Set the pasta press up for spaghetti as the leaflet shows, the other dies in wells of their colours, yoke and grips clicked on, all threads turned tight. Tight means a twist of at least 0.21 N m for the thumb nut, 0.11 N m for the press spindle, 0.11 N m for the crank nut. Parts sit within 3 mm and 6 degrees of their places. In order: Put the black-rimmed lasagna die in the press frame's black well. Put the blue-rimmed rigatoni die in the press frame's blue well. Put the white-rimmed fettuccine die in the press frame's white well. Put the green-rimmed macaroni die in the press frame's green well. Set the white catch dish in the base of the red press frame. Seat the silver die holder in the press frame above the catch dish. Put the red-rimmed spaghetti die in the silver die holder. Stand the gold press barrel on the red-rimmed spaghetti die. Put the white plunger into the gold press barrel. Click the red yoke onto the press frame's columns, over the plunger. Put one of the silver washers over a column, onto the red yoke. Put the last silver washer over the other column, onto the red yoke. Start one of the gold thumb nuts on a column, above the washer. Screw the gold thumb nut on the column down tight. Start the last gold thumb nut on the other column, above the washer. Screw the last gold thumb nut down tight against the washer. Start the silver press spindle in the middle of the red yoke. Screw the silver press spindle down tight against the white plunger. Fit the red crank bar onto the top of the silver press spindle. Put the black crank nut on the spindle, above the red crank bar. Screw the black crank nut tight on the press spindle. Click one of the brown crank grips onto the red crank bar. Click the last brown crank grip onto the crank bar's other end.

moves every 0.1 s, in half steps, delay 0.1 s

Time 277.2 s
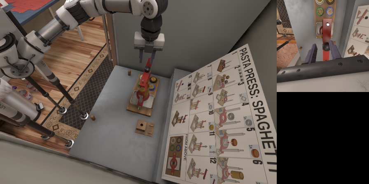C557 R514597359501600499600499495037e440566404

R463542602500496502500
R465564594
R467578586500498502500
R471590574500496500500
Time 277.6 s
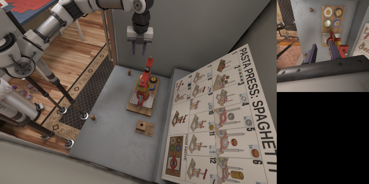C557 R506606380500600499600499497037e428572419

R475596566
R475600562502498502500
R477602558502496502500
R479604556500496500500
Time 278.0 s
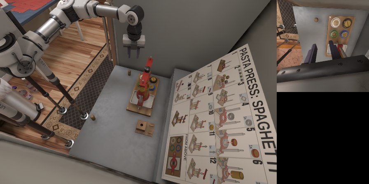C557 R501626396500600500600500499037e418582429

R480604552
R482606542500498500500
R486602532
R492584520
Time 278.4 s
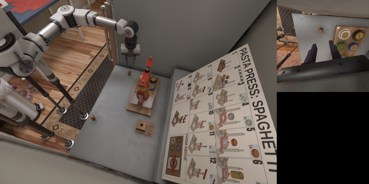C557 R497649407500600500600500502037e411594434

R496560510502498500500
R498532504
hold
hold
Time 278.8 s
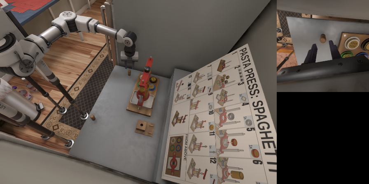C557 R496663410500600500600500503037e410600435

hold
hold
R500522500
R500544500
R500550500
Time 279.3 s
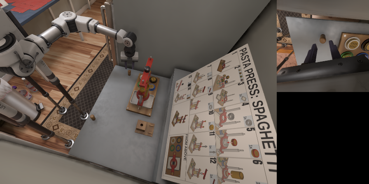C557 R496665410500600500600500503037e410601435

R500544500
R500536500
R500526500
R500514500498502500500
